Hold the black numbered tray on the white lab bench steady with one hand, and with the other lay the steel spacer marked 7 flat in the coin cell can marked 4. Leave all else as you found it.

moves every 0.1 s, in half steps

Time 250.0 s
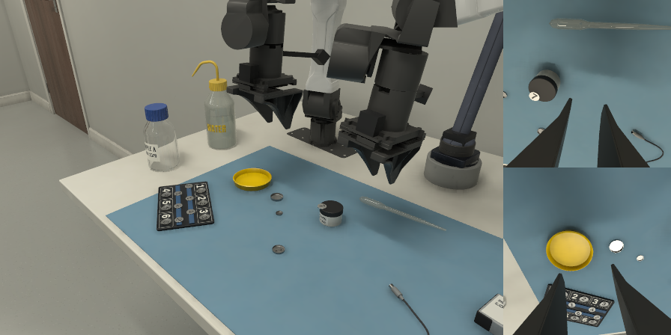C528 R512570431497600495570498429045 L549575394477597502564516425029

R540518406493486508491 L523498501504490533487
R538518403493486508500 L523496501501490534500
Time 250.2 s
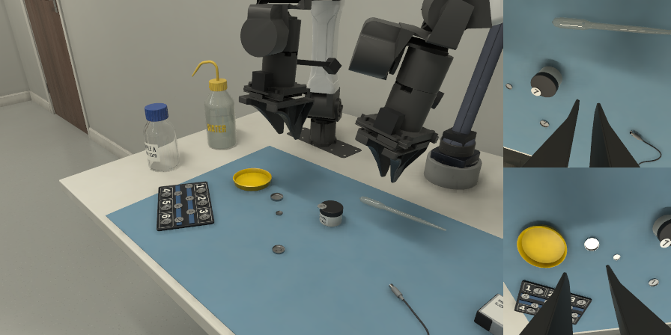C528 R516572421495600493574499433036 L551575394466594502564524427016

R540522406491486508491 L525494502501490534490
R538526409491486508500 L522494503502492532500
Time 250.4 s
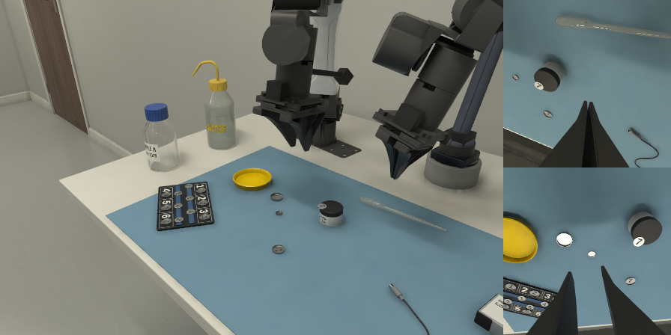C528 R519573414494599490576498435027 L553575394458591501564530429002

R541526408493486508500 L525496502502492532495
R538528411493486508500 L522496503502492532500
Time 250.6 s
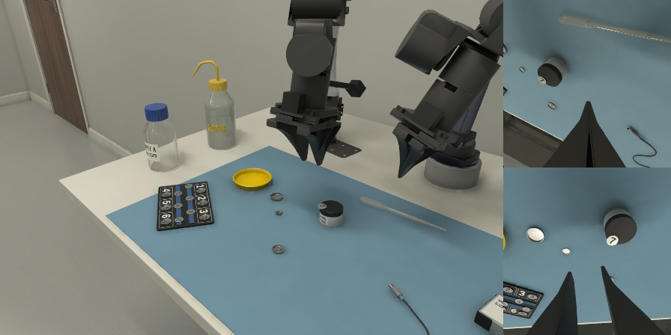C528 R524576403491599487580499440027 L556574395446584500561539432000

R532530422493488508500 L520496502503492528500
R523530444494490506500 L514496503501494522500
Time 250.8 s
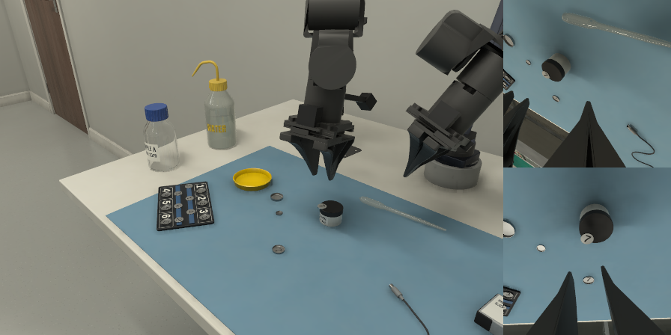C528 R527580396489598484583500444027 L558574395439579499559546434000

R516526465 L509498503501496515500
R508516484 L506500502501498509500
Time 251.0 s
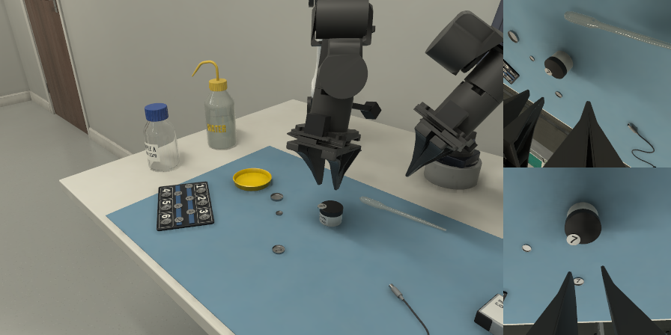C528 R528582394489598483583499445027 L559573395435576499558548435000

R503510492499498502500
hold
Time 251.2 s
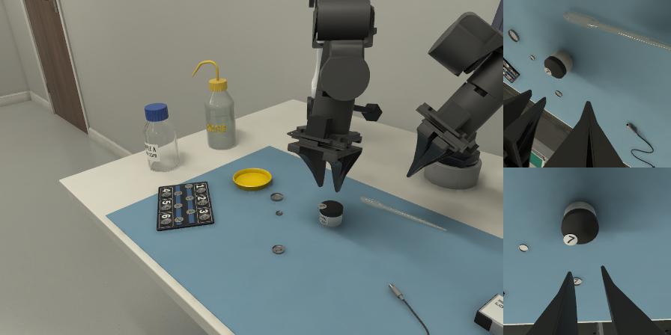C528 R528582393489598482584500445027 L559574395435576499558549435000

hold
hold
R496512505503500499500
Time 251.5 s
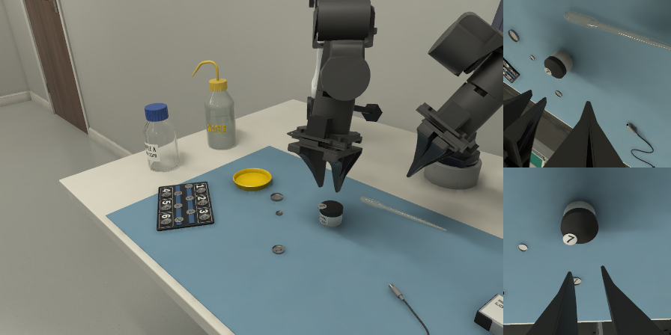C528 R528582393489598482584499445027 L559574395435576499558548435000

R491522510
R487534515505500497500
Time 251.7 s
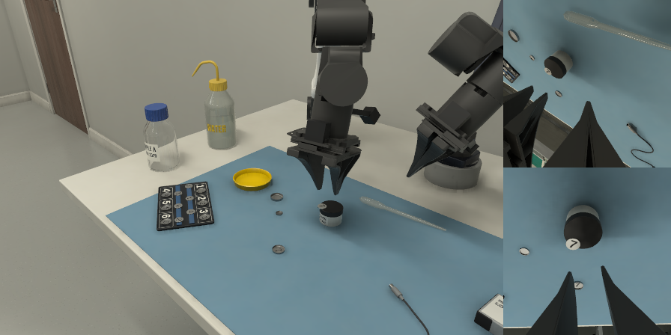C528 R527584394490598483584500445027 L559574395435576499558548435000

R484542516506500496500
R488536511504500495500
